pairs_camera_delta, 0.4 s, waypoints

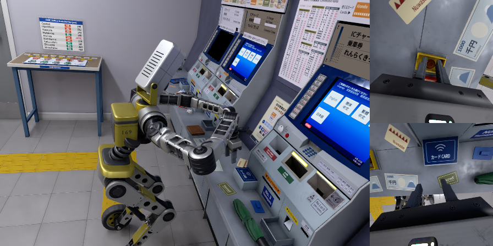R 214 162 1185, 8 86 51, 36 45 -82, 47. L 232 139 1464, -6 97 25, -97 0 -24, 23. Base. Camera 778, 11 -89 -44

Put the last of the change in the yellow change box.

R: position x=+0 y=+0 z=+0 | L: position x=-1 y=+5 z=+2 rotation rx=+0.1 ry=-0.1 rz=-0.1 grip=-1 | base forward=+0 left=+0 turn_left=+0.0
